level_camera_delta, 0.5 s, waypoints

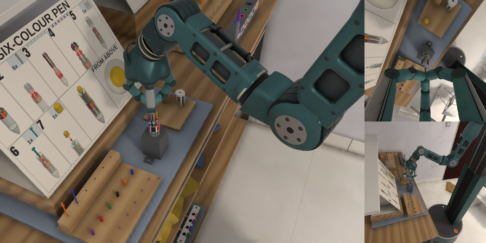R -67 579 597, 2 100 0, 91 -2 -41, 0, tips 0 -8 137, 8 5 137, -8 4 137. Base. Camera 760, 0 73 69, 100 0 0

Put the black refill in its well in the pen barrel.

R500510500500500500501t500505496i490496492m509495492 B500500501
